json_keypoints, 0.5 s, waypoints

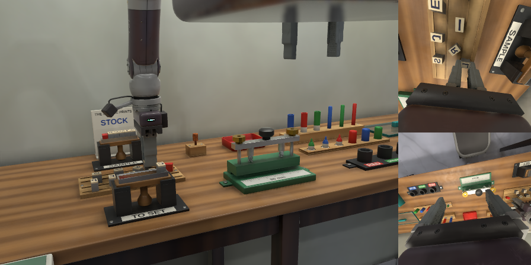R 323 -135 282, 0 0 -100, 0 100 0, 94. L 537 160 37, 1 1 -100, 100 -2 1, 19. Base. Camera -267 331 309, 91 -34 -25, -36 -93 -3
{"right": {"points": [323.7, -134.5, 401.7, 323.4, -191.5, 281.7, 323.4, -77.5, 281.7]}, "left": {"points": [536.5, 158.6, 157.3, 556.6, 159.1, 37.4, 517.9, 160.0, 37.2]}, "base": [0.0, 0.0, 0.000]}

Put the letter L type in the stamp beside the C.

{"right": {"points": [323.5, -134.4, 401.8, 323.3, -191.4, 281.8, 323.3, -77.4, 281.8]}, "left": {"points": [499.0, 167.8, 214.0, 508.2, 173.8, 94.1, 491.2, 163.3, 93.9]}, "base": [-0.2, 0.3, 0.000]}
